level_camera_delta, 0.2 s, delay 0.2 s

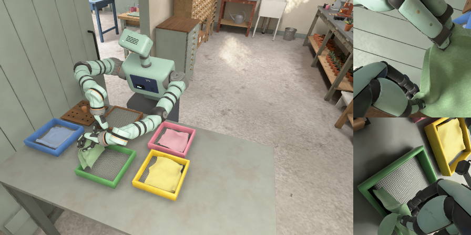R -359 708 721, -59 80 -15, 78 50 -37, 1, tips 13 33 103, 18 45 104, 4 48 105. L -391 709 628, -61 76 -24, 77 50 -40, 0, tips 14 -30 104, 18 -43 105, 4 -43 105. Base. Camera 858, 3 63 77, 100 -4 0

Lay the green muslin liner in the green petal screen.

R514508495501498485499t502510497i499494498m500497499 L513508495498497486499t500488496i499508497m500503499 B500500500
